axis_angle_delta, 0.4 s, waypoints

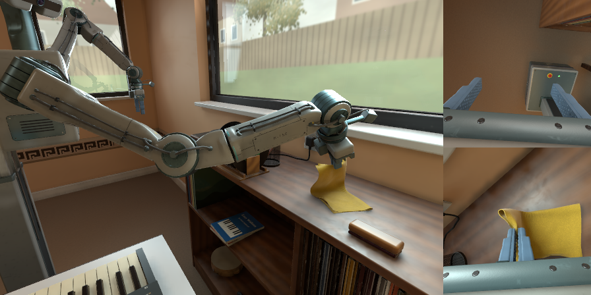R 762 -630 105, 55 17 -82, -36 -84 -41, 4. L 450 378 182, 0 0 -100, 0 -100 0, 110. Camera 165 -982 355, 49 82 -30, 85 -53 -3

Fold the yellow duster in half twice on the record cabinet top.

right position: -0.5 -1.3 -0.5; rotation: 0.87 -0.47 -0.14 5.2; gripper: 0.3
left position: 0.0 0.0 0.0; rotation: -0.36 -0.93 -0.01 0.1
